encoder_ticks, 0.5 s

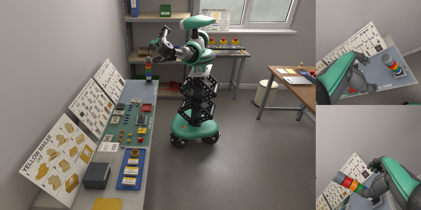R joints 66 61 -95 132 127 36 21, 435 8 196, 20 98 -2, 98 -20 1, 66, tips 15 6 124, 21 87 125, 4 87 125, -13 88 122, -28 90 109. L joints 135 60 -90 134 87 -107 97, 390 191 347, 1 1 -100, -88 -48 -1, 68, tips 15 -6 125, 24 -88 126, 6 -89 125, -10 -40 66, -21 -39 59. Torso joints 217. Base. Camera -272 1862 942, 30 -78 -55, -94 -35 -1
2796,2742,968,3545,3489,2457,2288,66,15,6,124,21,87,125,4,87,125,-13,88,122,-28,90,109,3583,2732,1018,3577,3033,832,3147,68,15,-6,125,24,-88,126,6,-89,125,-10,-40,66,-21,-39,59,217,0,0,2048

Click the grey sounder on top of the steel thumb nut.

done
